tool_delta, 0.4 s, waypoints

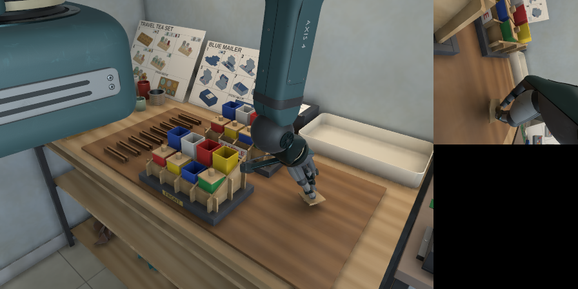R 220 445 547, 44 88 -18, 37 0 93, 2, tips 15 34 125, 16 57 126, 6 44 66. Base. Camera 498, 0 51 86, 100 0 0

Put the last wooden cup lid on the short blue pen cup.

R486500474500500500498t501508498i501491497m500501497
